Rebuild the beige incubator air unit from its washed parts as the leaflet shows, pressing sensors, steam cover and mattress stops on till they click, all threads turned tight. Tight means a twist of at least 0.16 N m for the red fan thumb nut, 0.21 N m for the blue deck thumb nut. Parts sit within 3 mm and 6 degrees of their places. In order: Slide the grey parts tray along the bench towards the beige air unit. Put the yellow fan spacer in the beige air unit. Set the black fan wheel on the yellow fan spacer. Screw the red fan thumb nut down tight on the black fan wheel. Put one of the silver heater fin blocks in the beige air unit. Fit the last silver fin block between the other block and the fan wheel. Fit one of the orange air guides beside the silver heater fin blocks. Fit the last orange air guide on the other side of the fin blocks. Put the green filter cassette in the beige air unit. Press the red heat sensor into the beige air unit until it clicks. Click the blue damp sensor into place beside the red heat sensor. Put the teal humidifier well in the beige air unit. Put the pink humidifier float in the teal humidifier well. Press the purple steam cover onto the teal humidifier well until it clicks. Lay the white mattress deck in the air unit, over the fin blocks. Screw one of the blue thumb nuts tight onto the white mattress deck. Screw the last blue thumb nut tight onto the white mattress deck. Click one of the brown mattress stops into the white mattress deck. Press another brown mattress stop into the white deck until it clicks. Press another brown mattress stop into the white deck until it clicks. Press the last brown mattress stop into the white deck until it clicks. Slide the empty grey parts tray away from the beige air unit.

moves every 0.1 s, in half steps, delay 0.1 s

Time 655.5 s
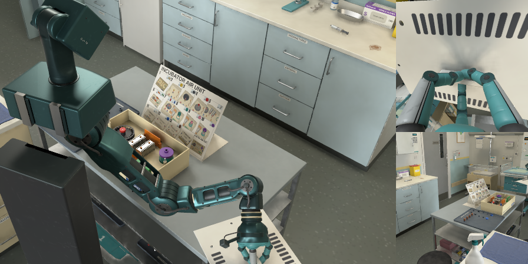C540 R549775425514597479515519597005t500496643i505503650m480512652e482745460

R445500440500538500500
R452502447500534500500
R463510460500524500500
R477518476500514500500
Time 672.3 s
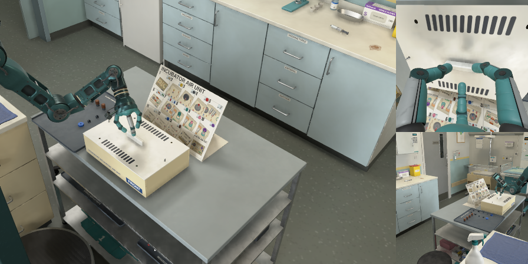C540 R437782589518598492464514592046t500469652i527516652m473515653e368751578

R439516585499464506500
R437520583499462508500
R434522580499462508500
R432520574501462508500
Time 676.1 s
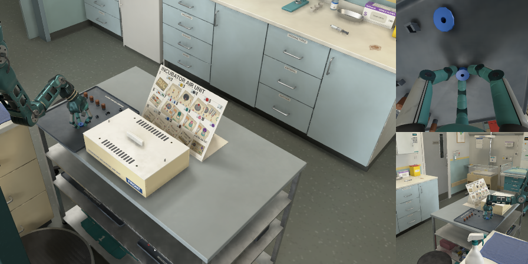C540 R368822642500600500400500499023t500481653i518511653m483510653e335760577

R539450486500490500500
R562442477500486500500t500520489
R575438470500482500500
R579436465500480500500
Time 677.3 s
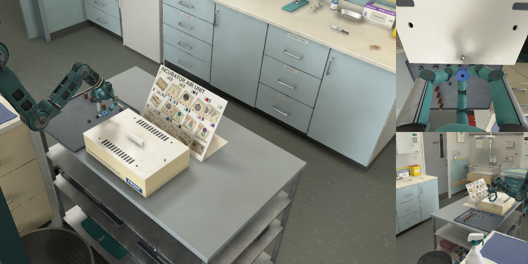C540 R404788622500600500406500466021t500482652i517510652m484509652e347759573

R513504489
hold
hold
hold
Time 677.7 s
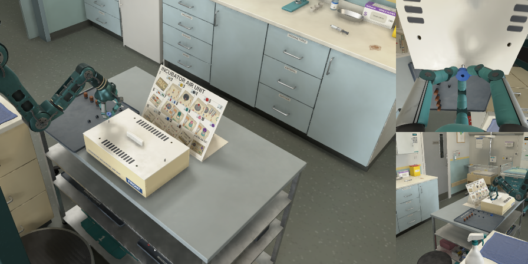C540 R408787618500600500407500462021t500482652i517510652m484509652e348759571

hold
hold
hold
R500510500500500504500
R500520500501500506500
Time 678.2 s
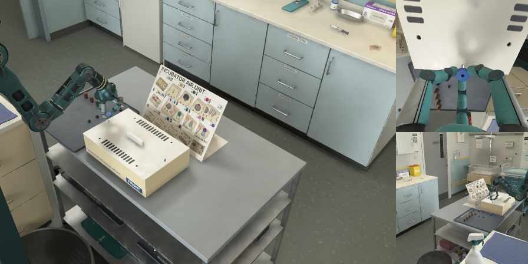C540 R408788618500600500407500462021t500482652i517510652m484509652e348759571

R500524500
R500524500
R500524500
R500520500500506500500
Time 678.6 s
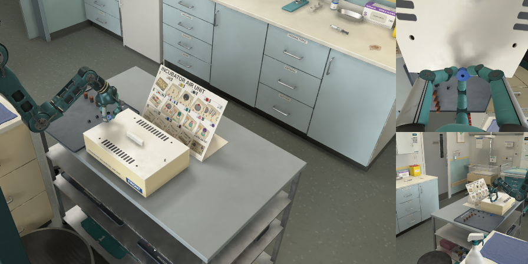C540 R408793618498600501407498462021t500482652i517510652m484509652e347760570

R500512500500544500500
R500504500498584500500
R500502500496608500500
R500502500496612500500
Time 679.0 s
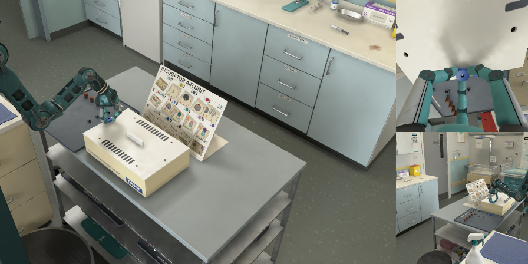C540 R408795618498600501400498500021t500482652i517510652m484509652e348759573

R498502500498612500500
R498502500498606500500
R500500500498568502500
R500500502498528502500
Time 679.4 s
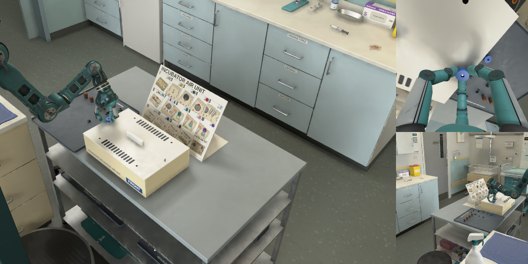C540 R408795618499600501427498568021t500482652i517510652m484509652e353755581

hold
hold
R498500500t500515493i481489489m519488489
Rt500505498i493496497m507496497
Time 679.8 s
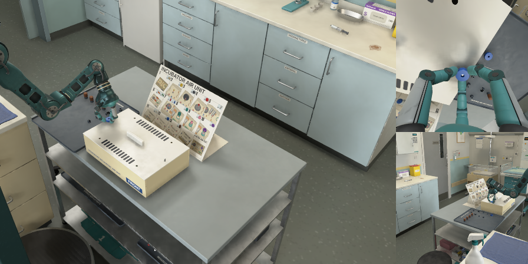C540 R408795618498600501430498572021t500482652i517510652m484509652e355754583

Rt500499500i501500500m499500500
R502500498t500499500
R518500480500500498500t500499500i501501500m499501500
R530502466500500496500t500498500i502501500m499501500
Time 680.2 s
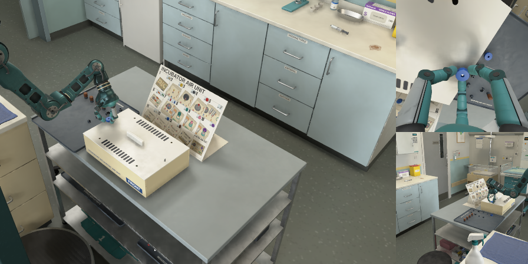C540 R408794618498600501430498572025t500480652i519511652m482510653e355754583

R521502490t500494500i504502499m496502499
R501502528500500498500t500493500i505503499m495503499
R488500558t500494500i504502500m495503500
R483498562500500498500i501500500
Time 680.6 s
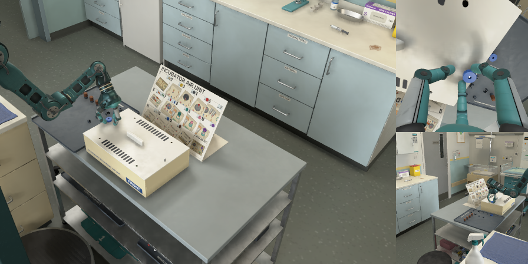C540 R411795618499600500430499572039t500474652i527516653m477513652e356754583

R473500529
R464500486i498499500
R457500456
R454502449
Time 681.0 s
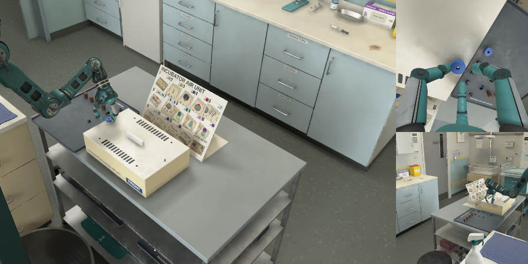C540 R407795622501600500430501571044t500467653i526515652m475514653e354753585

R486502461t500506499
R528500479
R557500488t500501500
R565502489t500499500
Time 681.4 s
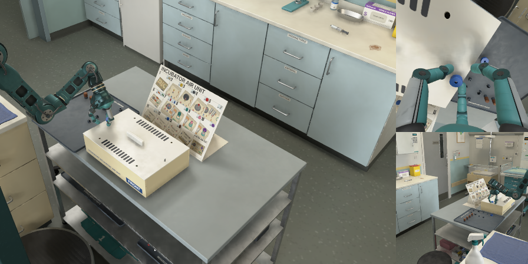C540 R405795615500600500430500571043t500473652i525514653m472516654e351756580

R541502506m505497498
R506500536m503498499
R484498556
R479498563
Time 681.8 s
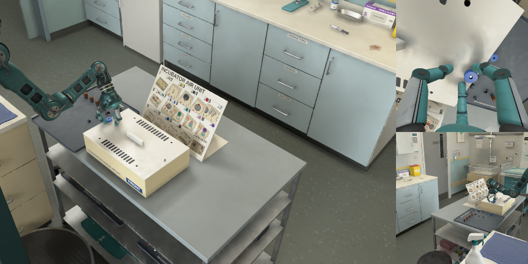C540 R412795618499600500430500572043t500471652i528516653m476514652e356754583

R473500531i495497499
R464502488m499500500
R457502456i499499500
R454502447t500504499
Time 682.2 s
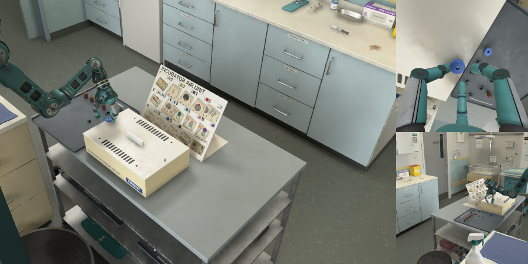C540 R407795622501600500430501571043t500467653i524514653m476514652e354753585

R483500460t500507499
R528498479
R557500488t500501500
R567502489t500499500
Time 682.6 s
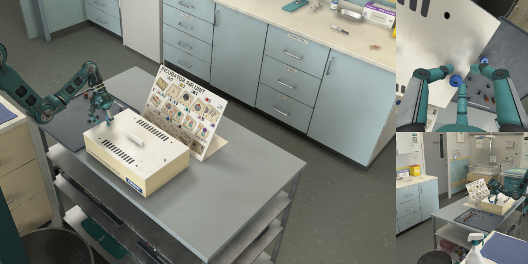C540 R405795615500600500430500571042t500473653i524514653m472516653e351756580

R541504506m505497499
R508500533
R484498556m501499500
R477498565
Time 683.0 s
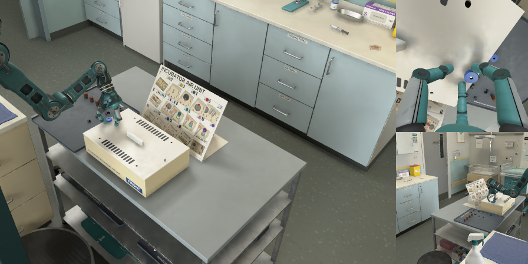C540 R412795617499600500430500572042t500472653i527516653m476514652e356754583

R472502535i496497498
R465504490i498499499
R459502456
R454502445
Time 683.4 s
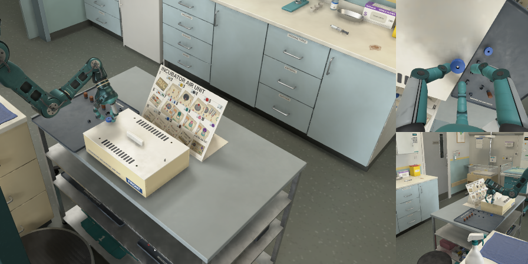C540 R406795621501600500430501571043t500466654i524514652m476514652e353755583

R483500460t500507498
R526500477
R557502488t500501500
R567502489
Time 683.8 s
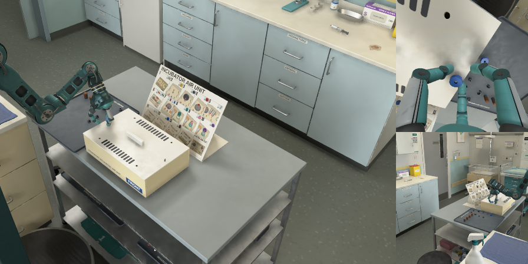C540 R405795615500600501430500571042t500473652i524514652m472516653e351756580

R543502507t500499501m505497499
R506500534t500499500m503498499
R482500556
R477500565
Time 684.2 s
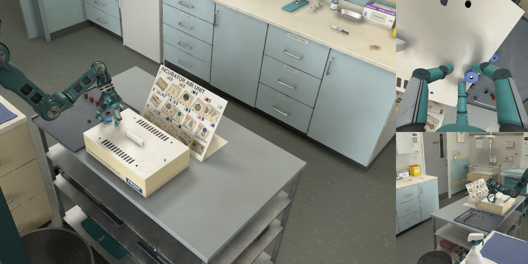C540 R411795619499600500430500571042t500472652i528516653m476514652e356753585

R472502533m499500500
R464502488
R459502456
R454502447t500504499
